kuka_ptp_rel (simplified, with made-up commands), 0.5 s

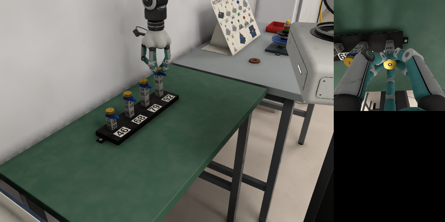R joints 26 50 91 -1 39 144, 574 -277 138, 0 0 -100, -98 -18 0, 22, tips 0 -15 145, 14 -8 146, 15 13 146, -10 19 147, -17 -6 146. Torso joints 870. Base. Camera 295 741 599, 20 -83 -53, -97 -22 -2

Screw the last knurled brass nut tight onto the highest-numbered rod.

PTP_REL {A1 -0.24, A2 -0.12, A3 0.12, A4 -0.58, A5 -0.17, A6 0.27}
GRIP(25.2)
SET_thumb({thumb_x 0.0, thumb_y -13.7, thumb_z 5.9})
SET_index({index_x 16.2, index_y -11.1, index_z 10.2})
SET_middle({middle_x 18.7, middle_y 13.1, middle_z 11.4})
SET_ring({ring_x -9.9, ring_y 20.4, ring_z 10.4})
SET_little({little_x -20.4, little_y -4.4, little_z 9.9})
